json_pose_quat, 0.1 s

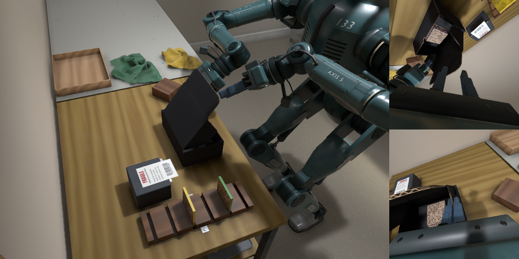R 522 -97 117, 80 -3 -60, -8 -99 -6, 2. L 475 67 230, 72 -38 -59, 69 51 51, 32. Base. Camera 819 633 725, -29 -66 -70, -92 38 3
{"right": {"position": [0.522, -0.097, 0.117], "rotation": [0.008, -0.893, 0.050, -0.448], "gripper": 0.002}, "left": {"position": [0.475, 0.067, 0.230], "rotation": [0.453, 0.494, 0.741, 0.044], "gripper": 0.032}, "base": [0.000, 0.000, 0.000]}

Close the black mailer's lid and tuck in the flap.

{"right": {"position": [0.522, -0.098, 0.116], "rotation": [0.006, -0.893, 0.051, -0.446], "gripper": 0.003}, "left": {"position": [0.474, 0.059, 0.235], "rotation": [0.438, 0.561, 0.700, 0.053]}}
